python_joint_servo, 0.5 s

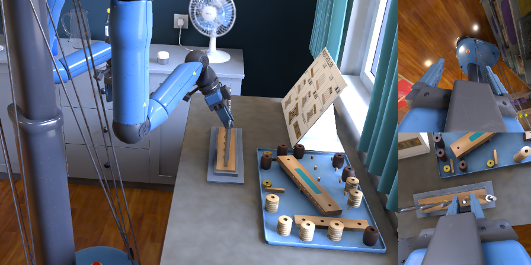R joints -19 -10 124 -26 -97 52, 430 -197 167, 38 -32 -87, -65 -76 0, 28. L joints 6 -29 132 0 -103 0, 256 233 107, 0 0 -100, 10 -100 0, 94. Torso joints 785. Base. Camera -476 -1188 832, 55 69 -47, 80 -60 4
right.servo_j([-0.332, -0.170, 2.160, -0.447, -1.694, 0.912])
right.gripper.move(0.028)
left.servo_j([0.104, -0.500, 2.302, 0.004, -1.801, -0.003])
left.gripper.move(0.094)
torso.move(0.785)
base.move(0.000, 0.000, 0.000)

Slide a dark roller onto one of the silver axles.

right.servo_j([-0.322, -0.160, 2.333, -0.426, -1.799, 0.723])
right.gripper.move(0.054)
left.servo_j([0.102, -0.500, 2.302, 0.004, -1.801, -0.001])
